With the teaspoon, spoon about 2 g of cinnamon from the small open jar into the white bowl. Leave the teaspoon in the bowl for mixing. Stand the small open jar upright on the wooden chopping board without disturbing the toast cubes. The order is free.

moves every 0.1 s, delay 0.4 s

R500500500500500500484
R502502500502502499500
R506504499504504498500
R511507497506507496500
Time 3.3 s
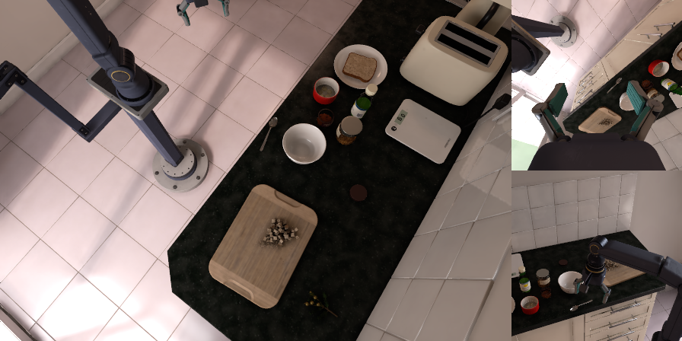C572 R463668415505600508597493522096e387621402

R515510497509511494500
R517511496511513493500
R518511496511513493500
R518511496510514493500
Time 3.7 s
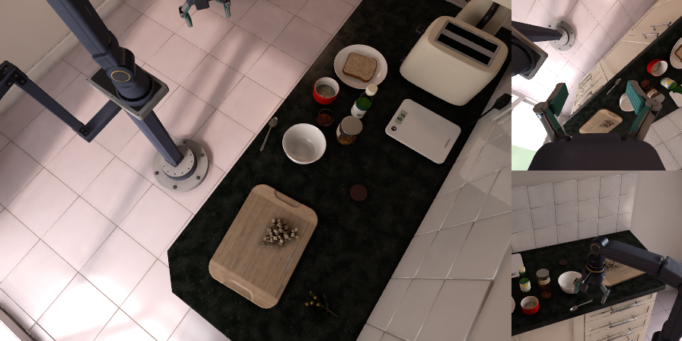C572 R466670415509599513598489516088e387621402

R518512496510514493500
R518512496510514493500
R518512496509515493500
R519512495509515493500
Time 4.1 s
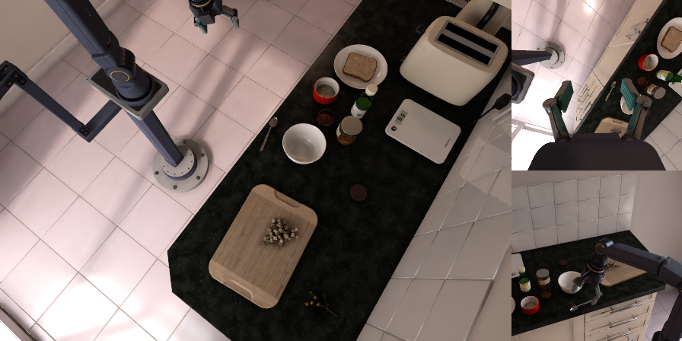C572 R474675413523594526597478493080e386621402

R519512495509515494500
R519512495509515494500
R520513495508515494500
R521513494507516495500
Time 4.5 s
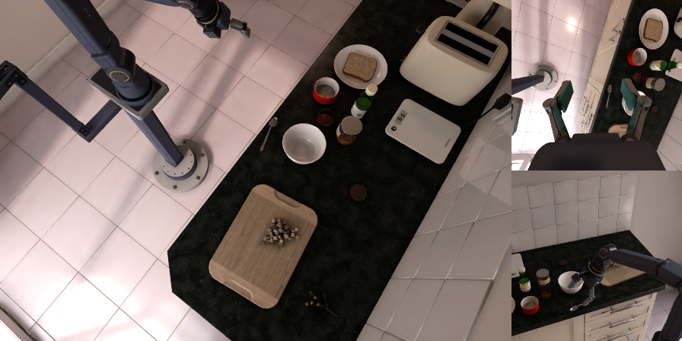C572 R481680411537587531591472471080e386621402

R521513494507516495500
R521514494507516495500
R521515494507517495500
R522515495506517496500
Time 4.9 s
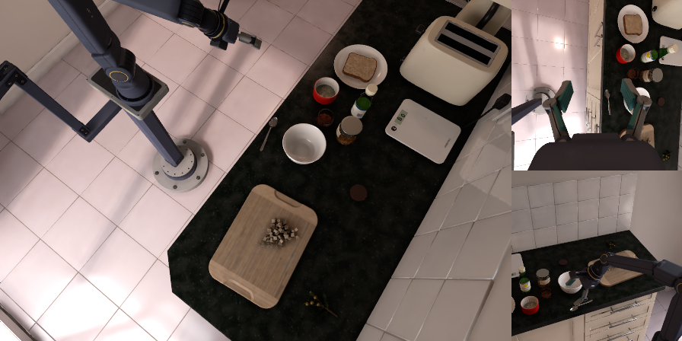C572 R491686408553579531577470444080e390621402

R523515495505517496500
R523515493504517496500
R523516493504517497500
R524516494503518497500
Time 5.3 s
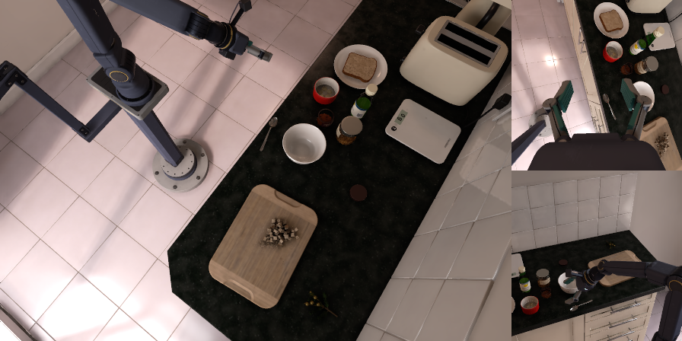C572 R499692406565572525561471426080e394621402

R524515493502518497500
R521514494502516497500e524505497
R517512495502514498500e521506490
R515510495501512498500e519506490
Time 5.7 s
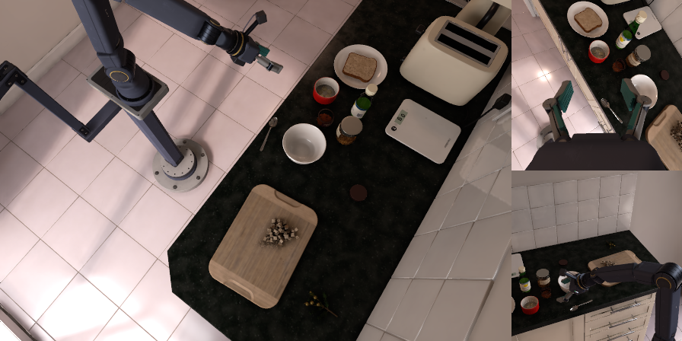C572 R511700402574567509534474410080e406622403

R517510495501513498500e521507494
R520513495501516498500
R521514494501518498500
R521514494501518498500
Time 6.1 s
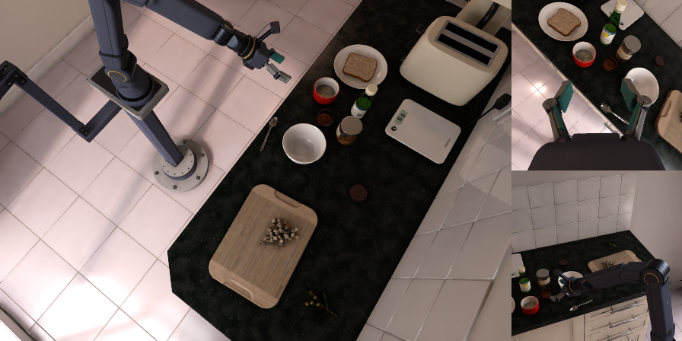C572 R518706400576565495515476404080e414624401

R521514493501518499500
R521514494501518499500
R519514494501518498500
R518513494501518498500
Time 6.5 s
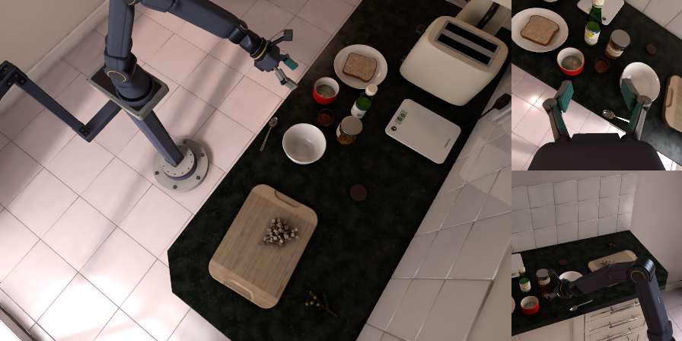C572 R528712396573563475487478403080e429630401

R518513494501518498500
R517513495502518497500
R516512495503518497500
R516512495503517498500
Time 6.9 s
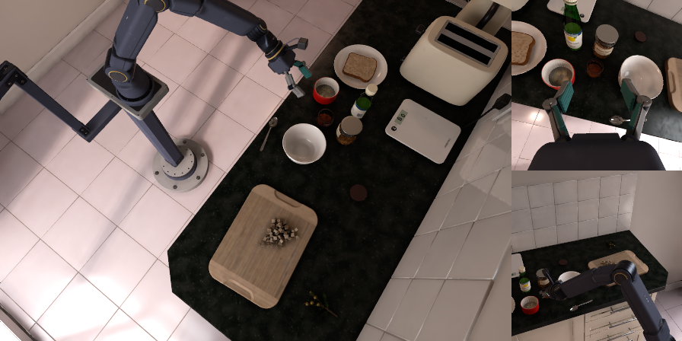C572 R537718394565562457460480411080e442638403

R516511495504517497500
R515511495504517497500
R514511496505517497500
R514511496505517496500
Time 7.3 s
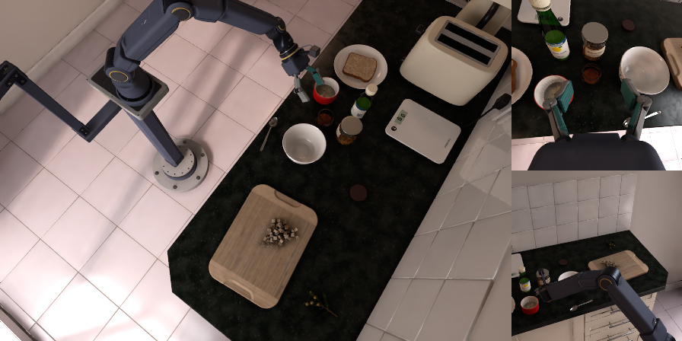C572 R544724391553563443436485425080e453649406

R512509496505515496500
R510507497505512496500
R507504498504508497500
R504502499502504498500
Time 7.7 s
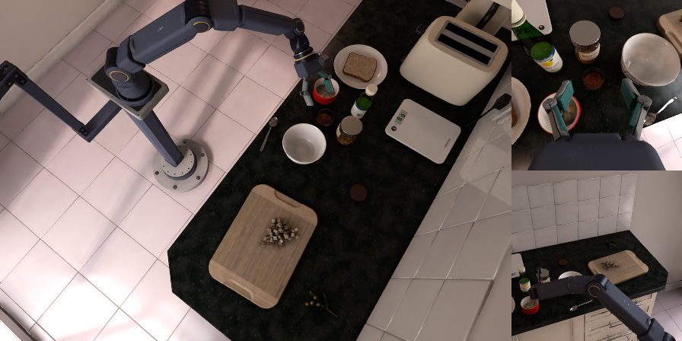C572 R551729389539565435418493444080e462662408

R502501500500502499500
hold
hold
hold
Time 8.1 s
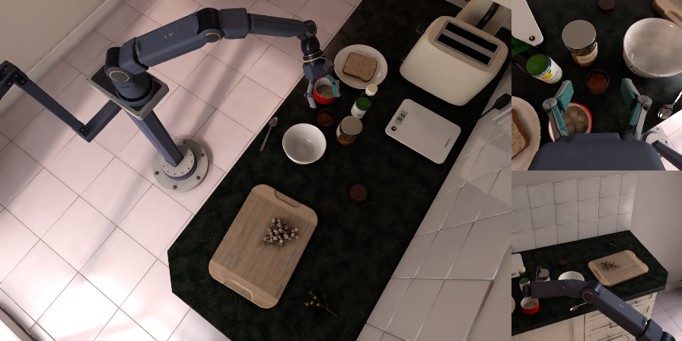C572 R553731388533567434411500455080e465669409

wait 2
R501507497
R503515493
R504524489
R505529487
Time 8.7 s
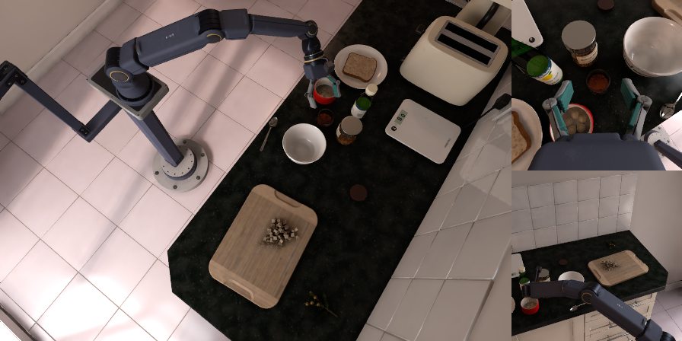C572 R554731388533567433410500456080e466670409

R505527488
R504522490
R503516493
R502510495
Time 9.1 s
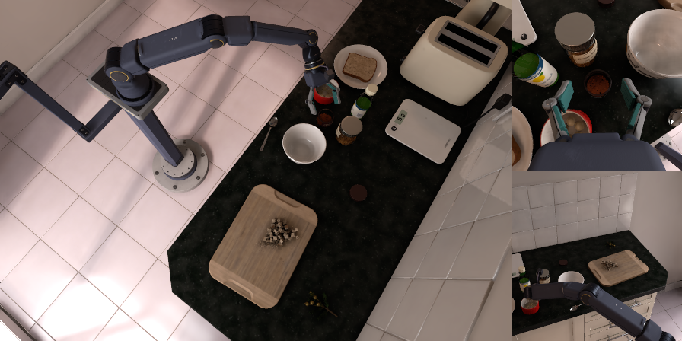C572 R555741384533567433410500456080e468676408

R502504497
hold
hold
hold
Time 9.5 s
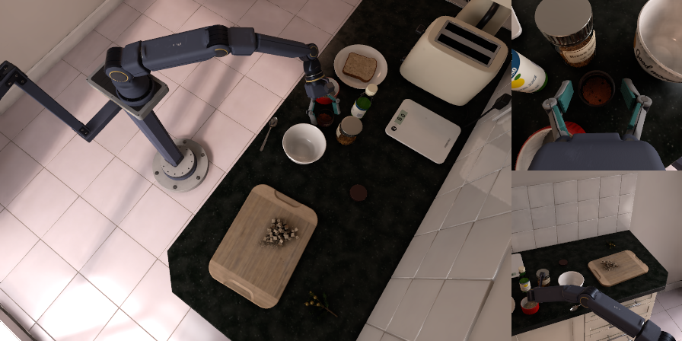C572 R557748380533567433410500456080e470682406

R500500500500500500465
hold
hold
hold
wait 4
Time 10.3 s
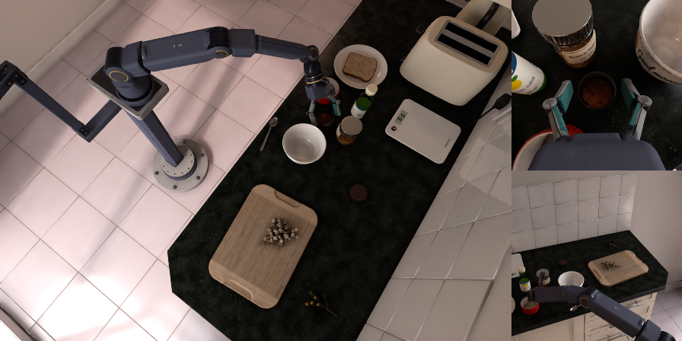C572 R557749380533567433410500456080e470682406

hold
hold
hold
hold
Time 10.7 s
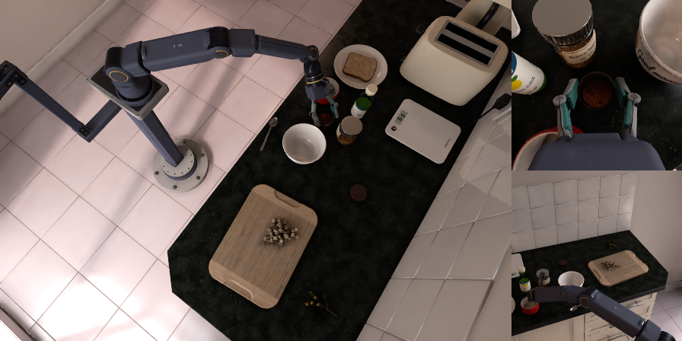C572 R557749380533567433410500456056e470682406

R499496501
R499488502
R498477501
R496467499
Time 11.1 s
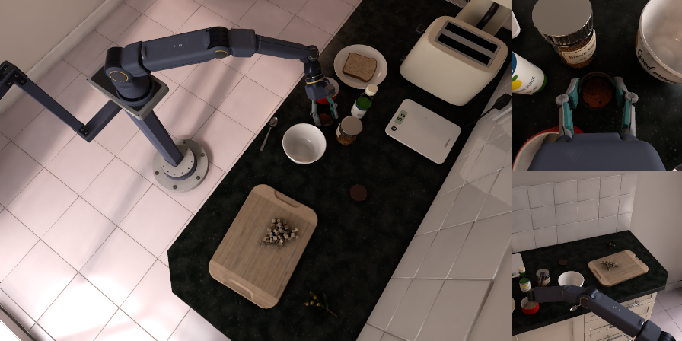C572 R557749380533567433410500456055e470683406

R492462493
R487461485
R483461478
R480460474
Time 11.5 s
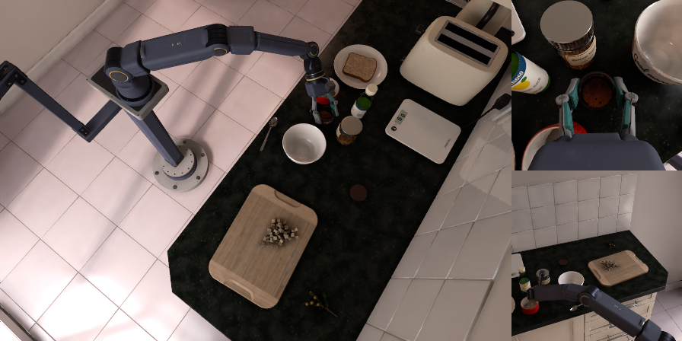C572 R556744381533567433410500455055e469679406

R479460473
R479460473500501501500
R479462473
R479465473500501500500
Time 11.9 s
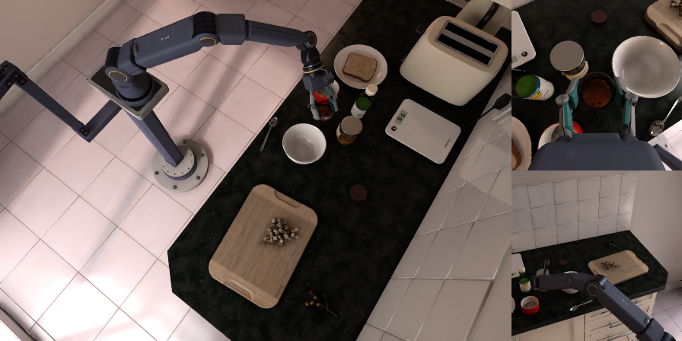C572 R550724373533567433411500455055e460659399

R479470473
R479476472500501500500
R479482472
R479488472
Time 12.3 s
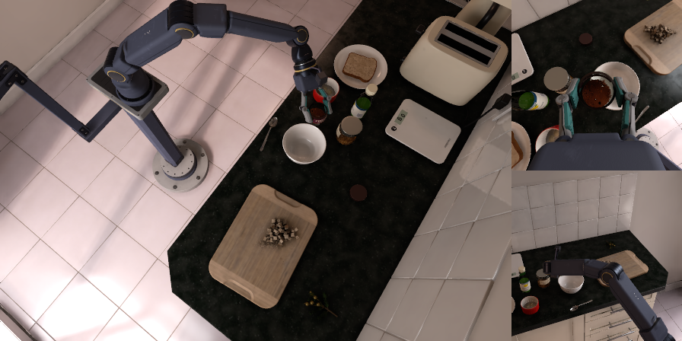C572 R540707361533567433410500456055e449646393

R479496472
R478502472500501500500
R478509471
R478517471
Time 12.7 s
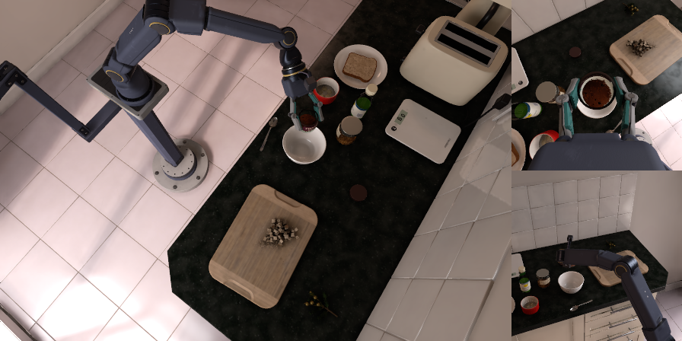C572 R531697349532567433410500457055e440638389

R478524471500501500500
R477530471
R477534471e501502494
R477536471
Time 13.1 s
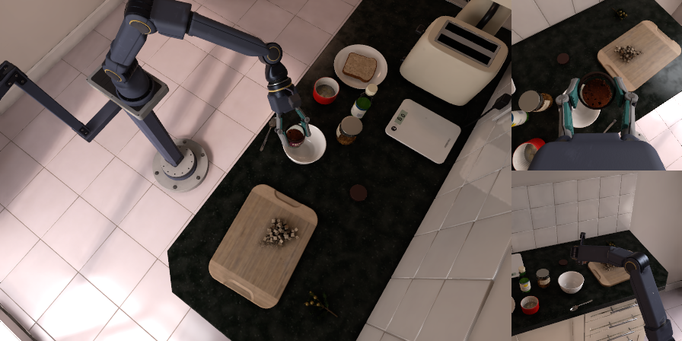C572 R522699338532567433410500457055e435635386

R478536472
R478536472500501500500
R480536475
R484534481
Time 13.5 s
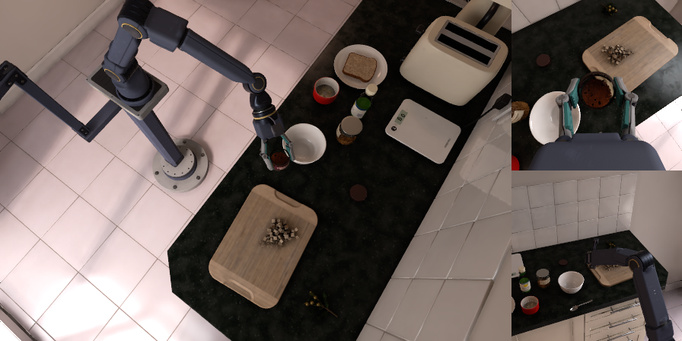C572 R511714324531567433409500458055e434636382

R489530487
R494523492
R496514496
hold
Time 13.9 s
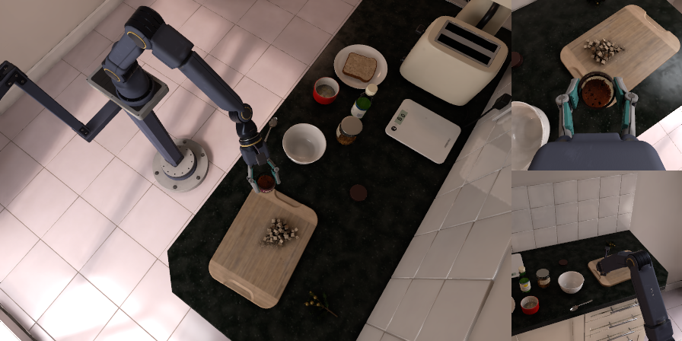C572 R503728313531567432409500459055e437639378

R500500500
hold
hold
R500504500
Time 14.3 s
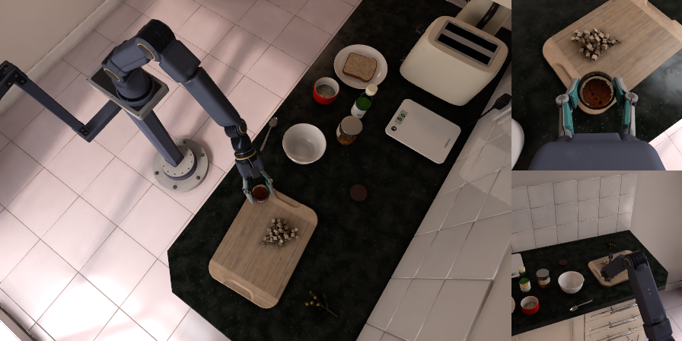C572 R499739309531567432409500459055e441644374

R500510500
R500513500
R500513500
R500509500
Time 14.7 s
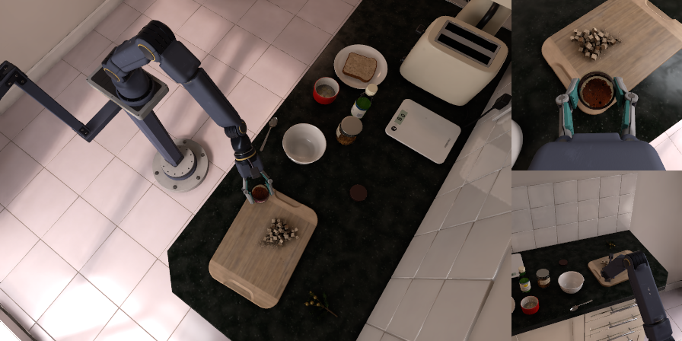C572 R499739309531567432409500459055e441644374

R500505500500500500525
R500502500
hold
hold
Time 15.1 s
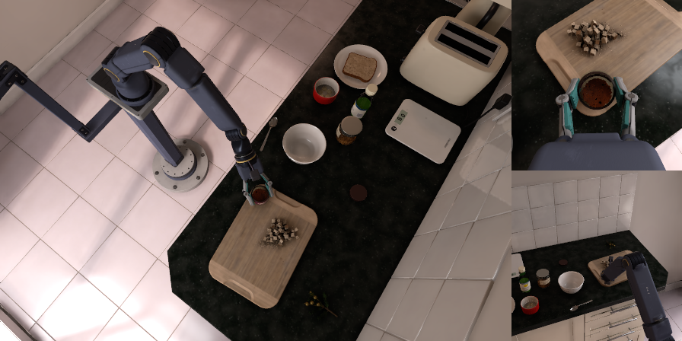C572 R499744309531567432409500459055e443647373

hold
hold
hold
hold
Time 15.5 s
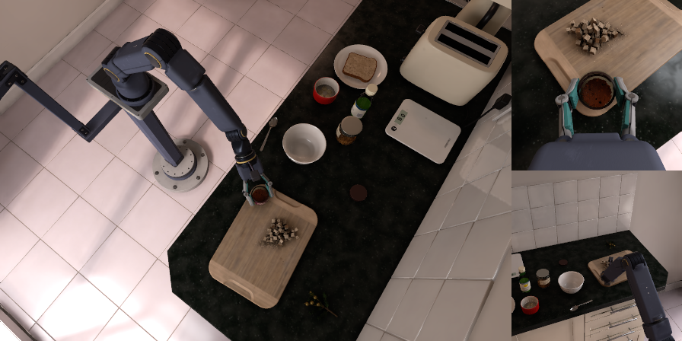C572 R499745309531567432409500459061e443648372

hold
hold
hold
R498493504
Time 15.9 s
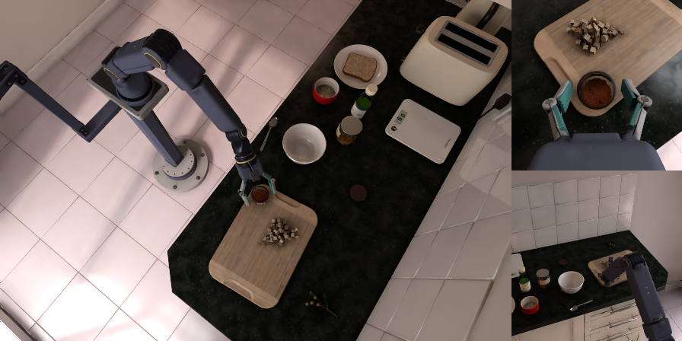C572 R499745309531567432409500459080e443648372

R497484508
R495476512500499500500
R494472515501498501500
R494476516502495502500
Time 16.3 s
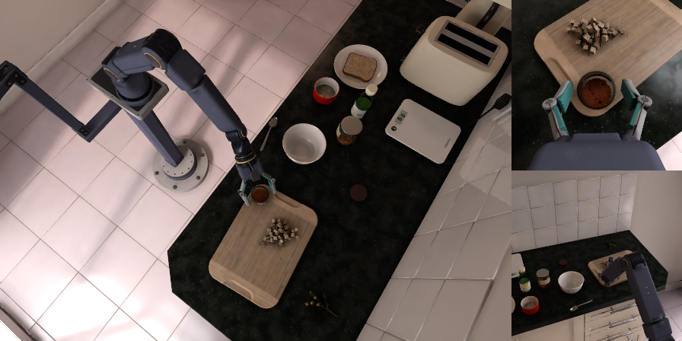C572 R499744310531567432409500459080e443647373

R495483516503491502500
R496490516504487503500
R498494515504484504460
R499497515504482504460
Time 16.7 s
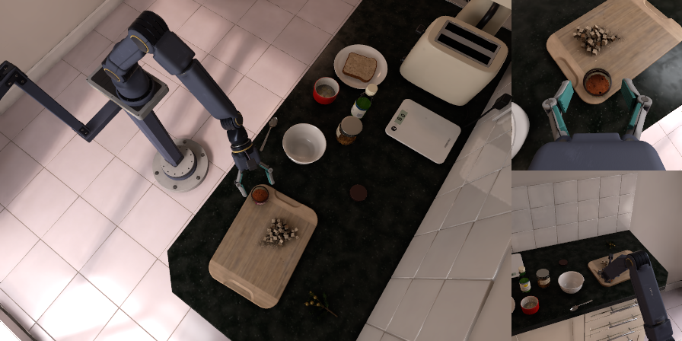C572 R496733316533568434411499455080e435638379

R498498516504482504460
R499498515504482503500
R499498515504481503500
R499499515504481502460
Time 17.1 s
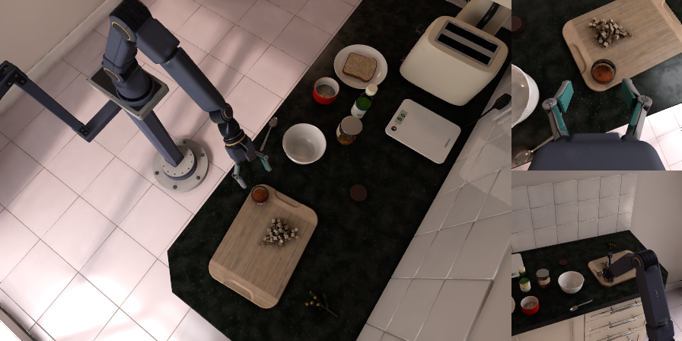C572 R495730323543574447424498436080e428633381

R500499514503482502462
R500499514503481502500
R501499515503481501500
R501500513503482500500
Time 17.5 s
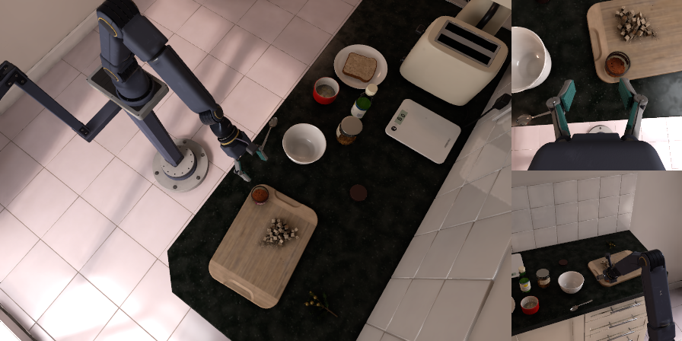C572 R495729330552578465445500417066e422631379

R501500513502481500500
R501500513502481500500e494503487
R501501513503481499500e496504486
R501502513503481499500e499505487
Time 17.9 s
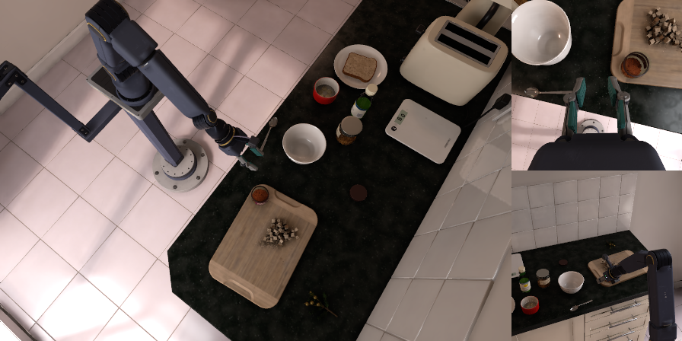C572 R495729336558580484470503404036e419630375

R502501512502481498500
R502502512503482498500
R502502512503482498500
R503503511503481497500
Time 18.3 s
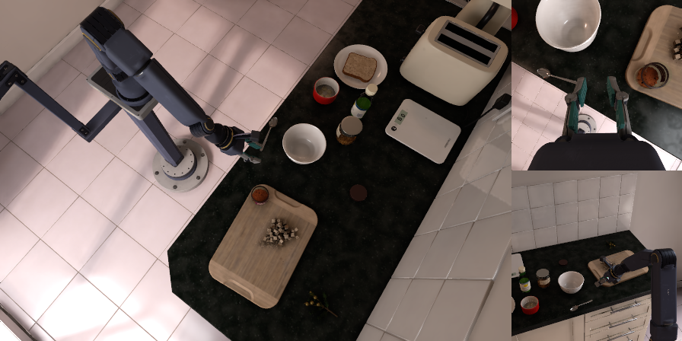C572 R496729341560580502496506400036e417632372

R503502511503481496500
R503503511504482496500
R503503510504482495500
R503503511504482495500
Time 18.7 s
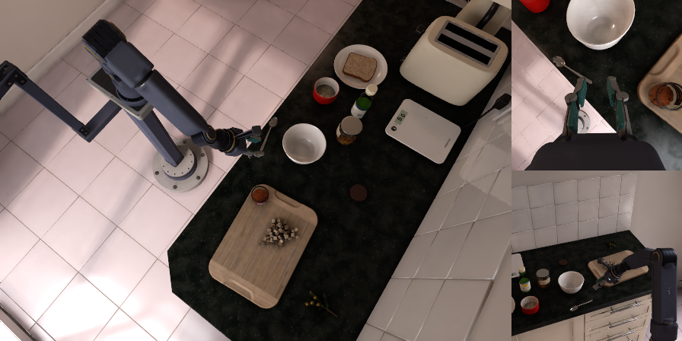C572 R497729346559578522524509403036e417634366

R503504510504483495500
R503504509504483494500
R503504509504483493500
R504504509504483493500
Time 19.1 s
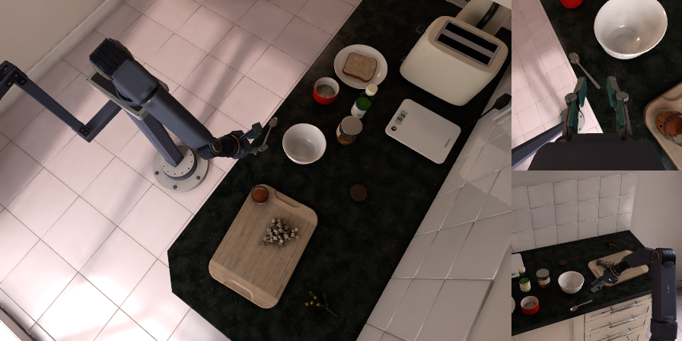C572 R498731352554571545554511417036e420641357

R504504509504483493500
R504504509504483492500
R504505508504484492500
R504504507503487493500
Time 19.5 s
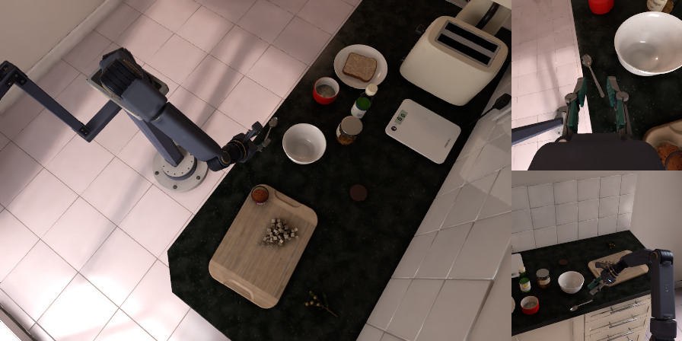C572 R500733356547563562575509434036e424649350

R503503506503490494500
R502502503502493496500
R501501501
hold
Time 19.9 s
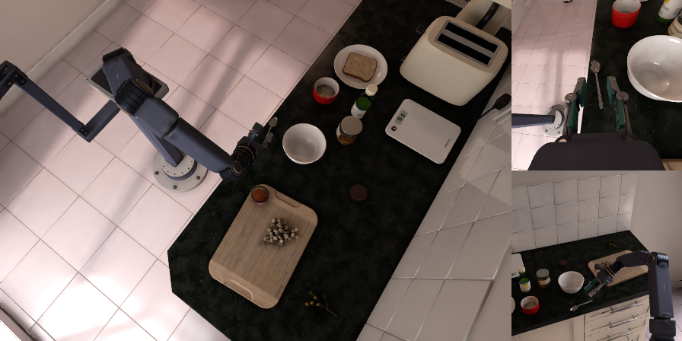C572 R501734359537554575589502454036e428659345

R500500501500500500500
hold
R500500500
hold
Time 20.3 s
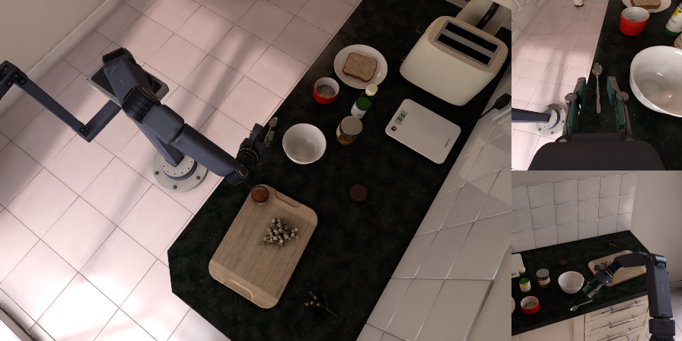C572 R502735360534552579592500460036e429661344

hold
R500506501500500500488
R501512502
R501519503
R502524503
R502524503
R501522503
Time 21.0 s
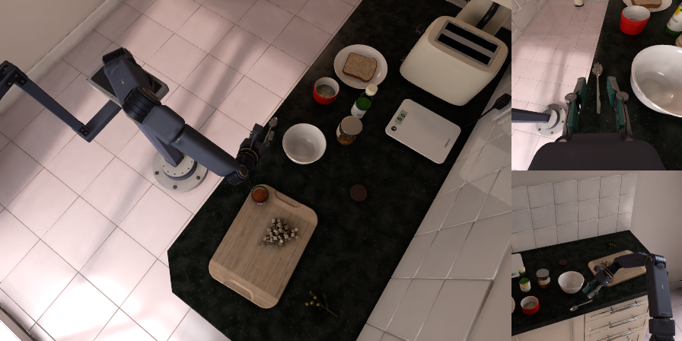C572 R502737360534552579592500460036e430662344

R500518502
R500513500
R500509500
R500506500
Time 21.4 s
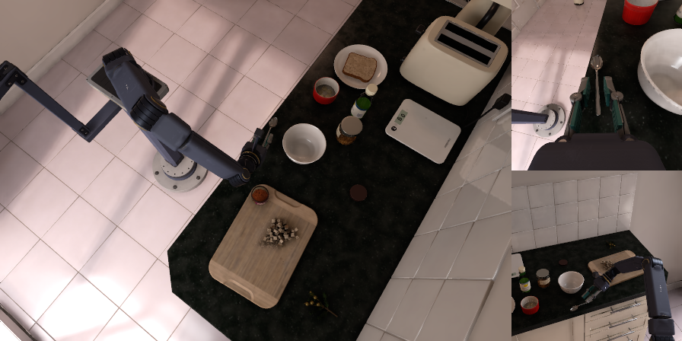C572 R503748362534552579592500461024e433669341

hold
hold
R500501500
R500500500500500500490
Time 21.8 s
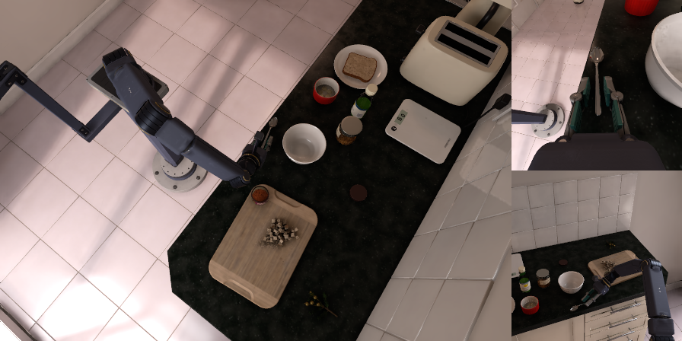C572 R503752362534552579592500460024e434672341

R500500500500500500490
R500500500500500500490
hold
hold
R500500500500500500479
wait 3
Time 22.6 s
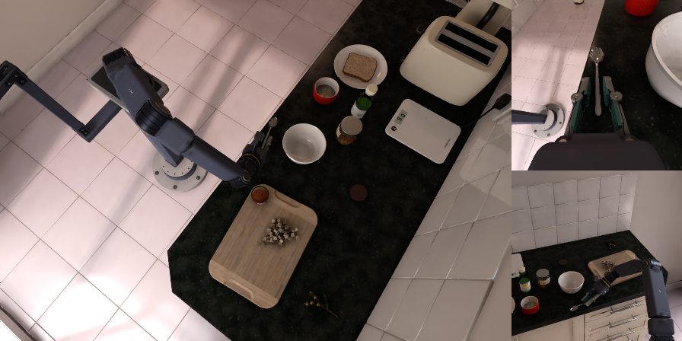C572 R503752362534551579592500461014e434672341

hold
hold
hold
hold
hold
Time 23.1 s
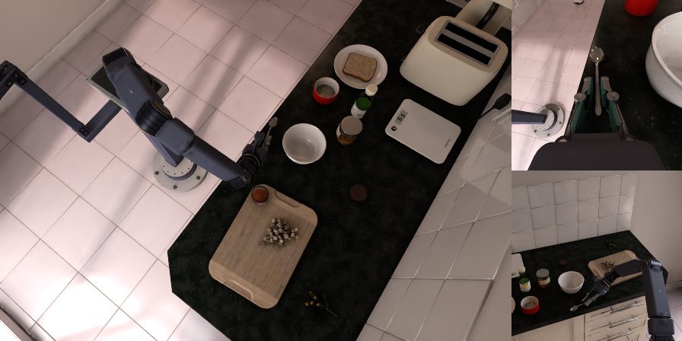C572 R503752362534551579592500461011e434672341

R500498500
R500492500
R500484499
R500475497498501501500
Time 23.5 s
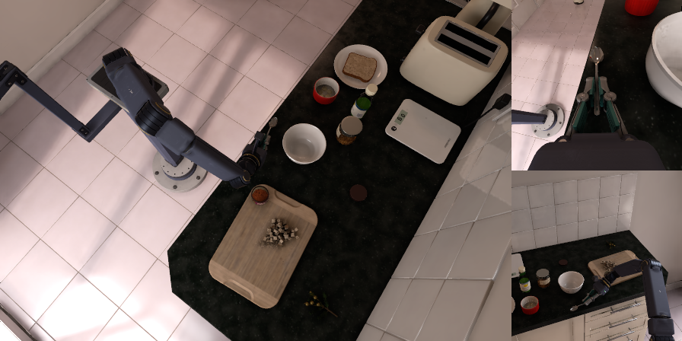C572 R503752362534551579592500461007e434672341

R500470494497502503500
R499472489494503506500
R498476483491505508500
R498478480490506509500
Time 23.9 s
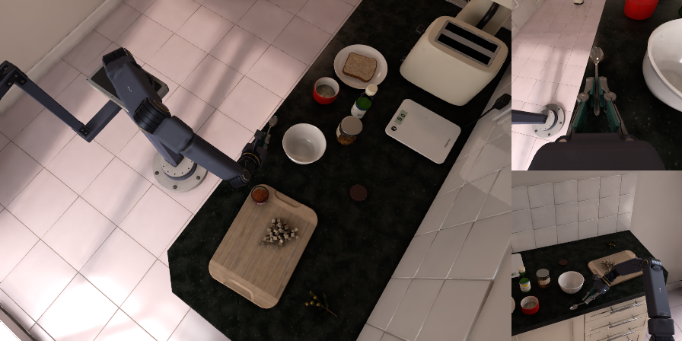C572 R503747362534552578592500460006e432667342

R498479479489506510500
R497479478488506511500
R497480478488507510500
R497481478488507510500
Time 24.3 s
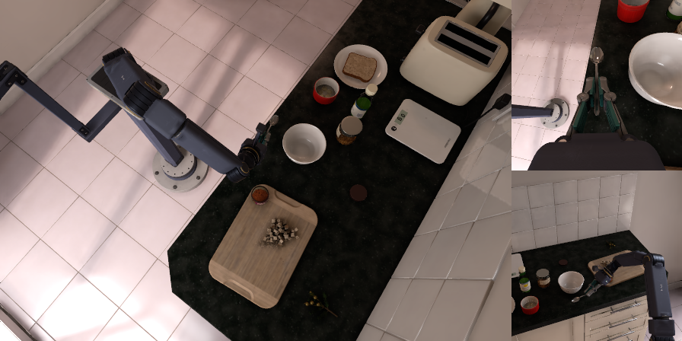C572 R502735356533563570589504454006e430656349

R498482477488507510500
R498484478489506511500
R497485478489506511500
R497487478488507510500
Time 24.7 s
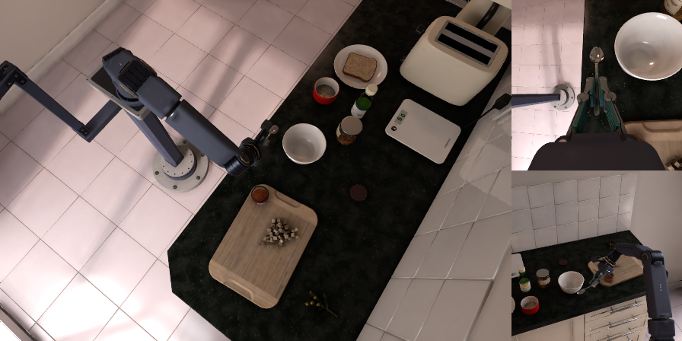C572 R501726346528579554583509444006e431648357

R497488478488507510500
R497489478488507510500
R497491478488506511500
R497493478488506511500
